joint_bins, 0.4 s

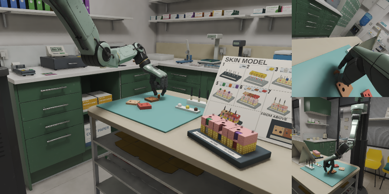R joints -18 32 64 -40 -92 84, 707 61 44, 1 -5 -100, 37 -93 5, 8, tips 20 37 149, 21 75 150, 8 52 89, -13 48 80. Torso joints 746. Base. Camera -218 -681 347, 71 65 -27, 67 -74 1

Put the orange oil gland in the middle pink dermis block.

128 128 124 128 131 130 0 127 133 128 128 122 128 128 128 128 128 128 128 128 128 128 128
